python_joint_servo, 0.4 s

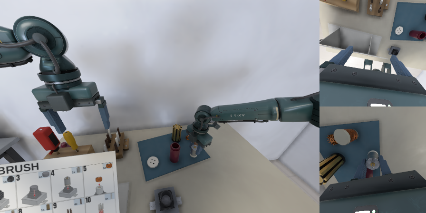R joints 107 49 -124 105 -84 67 123, 450 -242 81, 1 1 -100, -95 -32 -1, 35. L joints 127 43 -99 108 -59 97 -114, 384 162 332, 0 0 -100, 0 -100 0, 110. Torso joints 315. Base. Head -9 29. Camera 119 -14 529, 86 -13 -49, -15 -99 0
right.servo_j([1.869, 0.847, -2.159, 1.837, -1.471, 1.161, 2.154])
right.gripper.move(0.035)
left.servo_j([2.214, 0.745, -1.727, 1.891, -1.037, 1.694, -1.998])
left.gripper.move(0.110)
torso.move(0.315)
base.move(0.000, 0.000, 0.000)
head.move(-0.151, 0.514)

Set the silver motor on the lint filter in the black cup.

right.servo_j([1.951, 0.770, -2.121, 2.118, -1.486, 1.189, 2.242])
right.gripper.move(0.028)
left.servo_j([2.213, 0.745, -1.728, 1.892, -1.038, 1.693, -1.998])
